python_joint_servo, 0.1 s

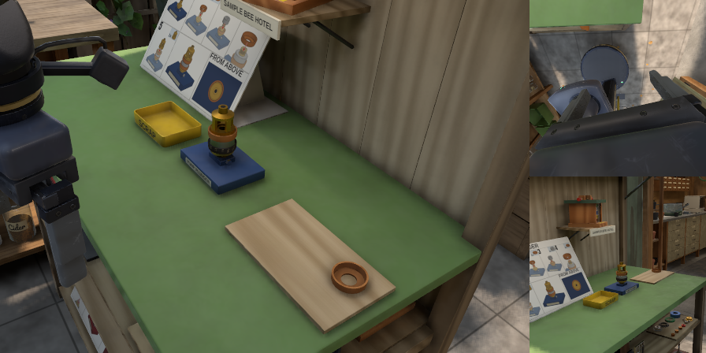R joints 52 0 99 0 81 -52, 242 -235 1138, 0 0 -100, 0 -100 0, 110. Torso joints 523. Base. Camera 114 -577 1436, 65 49 -58, 64 -77 7
arm.servo_j([0.912, 0.002, 1.723, 0.000, 1.416, -0.911])
arm.gripper.move(0.110)
torso.move(0.523)
base.move(0.000, 0.000, 0.000)

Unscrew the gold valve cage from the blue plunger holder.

pass
